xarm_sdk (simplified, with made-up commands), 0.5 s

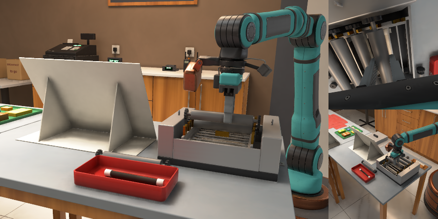R 787 71 111, 0 0 -100, 87 49 0, 27. Camera 1440 533 296, -66 -73 -21, -75 67 3
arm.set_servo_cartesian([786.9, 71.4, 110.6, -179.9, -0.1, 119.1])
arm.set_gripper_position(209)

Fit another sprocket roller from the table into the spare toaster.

arm.set_servo_cartesian([787.2, 70.9, 79.6, -179.9, -0.1, 119.1])
arm.set_gripper_position(0)
